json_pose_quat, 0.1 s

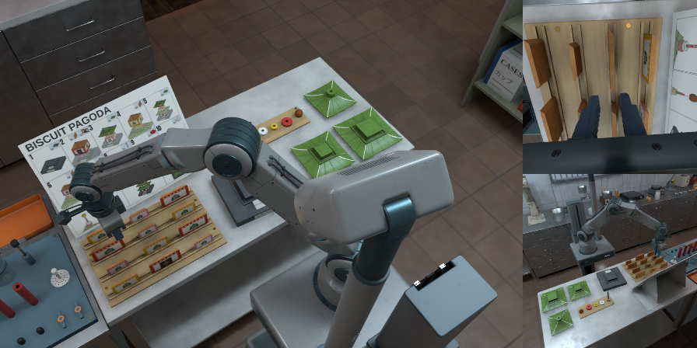R 468 433 99, 0 -1 -100, 100 6 0, 24. Base. Camera -240 425 1195, 49 -30 -82, -53 -85 -1
{"arm": {"position": [0.468, 0.433, 0.099], "rotation": [0.003, 0.685, 0.728, -0.004], "gripper": 0.024}, "base": [0.000, 0.000, 0.000]}

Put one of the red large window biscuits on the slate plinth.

{"arm": {"position": [0.477, 0.459, 0.086], "rotation": [0.004, 0.701, 0.713, 0.001]}}
